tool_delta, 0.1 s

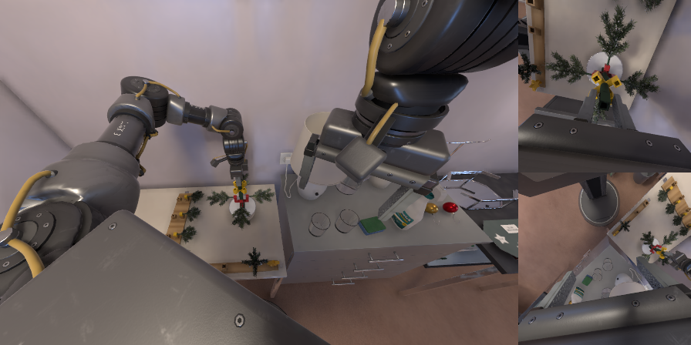R 129 221 155, 0 100 0, -88 0 48, 110. L -91 595 494, 0 100 0, -6 0 100, 29. Base. Camera 870, 0 74 67, 100 0 0

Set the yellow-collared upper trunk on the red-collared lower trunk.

R500500500 L500500499500500500506 B500500500
